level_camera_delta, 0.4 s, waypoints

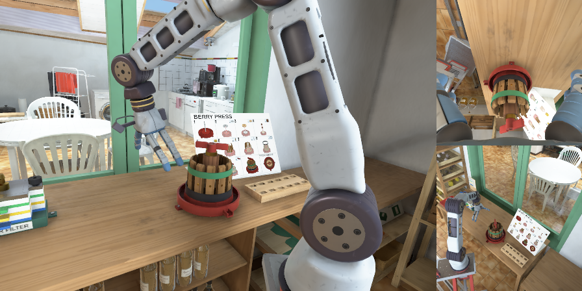R -156 245 676, 21 96 16, -61 0 79, 126, tips 18 -101 127, 18 102 129, -18 102 129, -18 -102 129. Camera 437, 2 28 96, 100 -7 0

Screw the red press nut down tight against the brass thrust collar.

done
